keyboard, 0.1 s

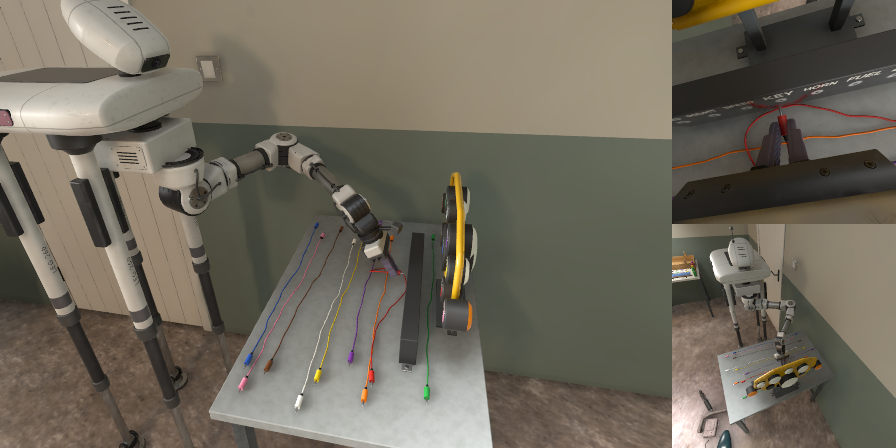R 145 712 945, 48 87 -11, -22 0 -98, 11. Base. Camera 1517, -2 50 86, 100 3 0

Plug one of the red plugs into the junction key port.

> d3 s1 x11
